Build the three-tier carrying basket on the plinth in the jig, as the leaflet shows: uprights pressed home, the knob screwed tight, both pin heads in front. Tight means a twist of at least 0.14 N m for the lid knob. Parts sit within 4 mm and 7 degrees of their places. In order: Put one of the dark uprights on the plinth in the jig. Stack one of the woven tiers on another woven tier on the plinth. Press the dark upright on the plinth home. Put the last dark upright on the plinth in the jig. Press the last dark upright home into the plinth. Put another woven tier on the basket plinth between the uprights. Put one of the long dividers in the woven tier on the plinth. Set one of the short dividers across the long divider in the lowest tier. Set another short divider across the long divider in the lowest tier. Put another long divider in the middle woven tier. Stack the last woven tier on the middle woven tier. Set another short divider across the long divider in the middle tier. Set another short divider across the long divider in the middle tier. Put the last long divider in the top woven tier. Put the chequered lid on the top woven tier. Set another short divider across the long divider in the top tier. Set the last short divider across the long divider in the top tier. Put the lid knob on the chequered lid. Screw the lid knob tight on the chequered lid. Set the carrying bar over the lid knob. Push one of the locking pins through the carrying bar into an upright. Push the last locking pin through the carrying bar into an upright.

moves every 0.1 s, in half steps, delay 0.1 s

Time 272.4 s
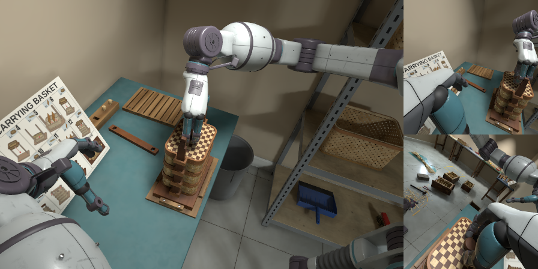C544 R512642397501600500484500401027t522535653i534583654m509581655e608608476 L459634345554581521536500407119t521526645i530358646m505357648e520602235

Rt500501500m500499500
R502502500500504500500t501509497i499496499m499496498
Rt502519494i499491498m499491496
R500502500500504500500t502525492i499488497m499488495
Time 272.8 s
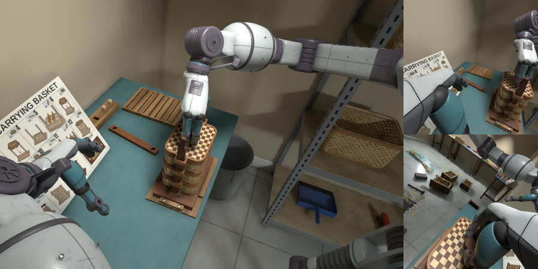C544 R512642397501600500482500402023t522538653i533582654m509578655e609608476 L459634345554581521536500407119t521526645i530358646m505357648e520602235

R500500500500506500500t503523492
R500500500500520500500t503523492m500489495
R502500498500536500500i498489497
R502500498500546500500e540492519
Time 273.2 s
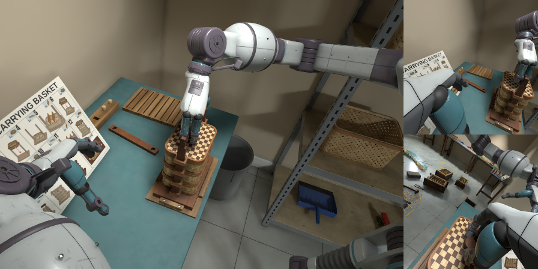C544 R512642397501600500471500404019t521540652i534581654m509576654e610608477 L458635345554581521536500407119t521526645i530358646m505357648e520602235

R502500498500552502500t502521493i498490497m499491496
R502500498500556502500t503523492i498489497m499490496
R502500498500558502500
R502500498500558502500
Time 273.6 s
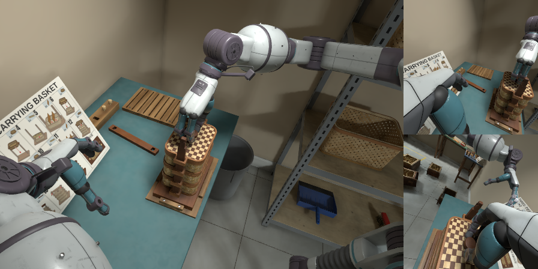C544 R513642397501600500437500422019t521540653i534581654m508576654e618607480 L459635345554581521536500407119t521526645i530358646m505357648e520602235

R500500498500558502500
R500500498500556500500
R500500498500552500500
R500500498500534502500
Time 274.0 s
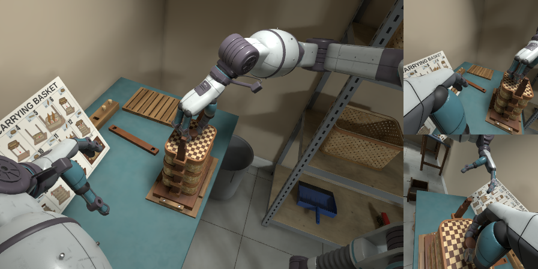C544 R513642397501600499413500450019t521540653i534581654m508576654e622608481 L459634345554581521536500407119t521526645i530358646m505357648e520602235

hold
R498500498
hold
R498500498500504500500
R501500496500526500500
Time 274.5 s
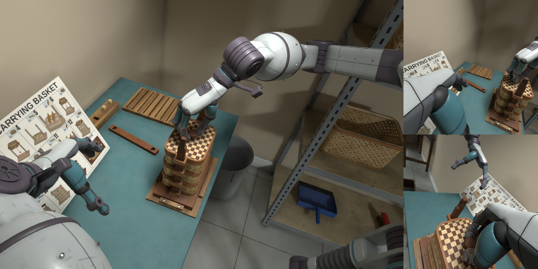C544 R513642397500600499407500464019t521540653i534581654m508576654e623610481 L459634345554581521536500407119t521526645i530358646m505357648e520602235

R501502496500548498500
R501502496500560500500
R501500496502558500500e469526479
R498500498502536500500
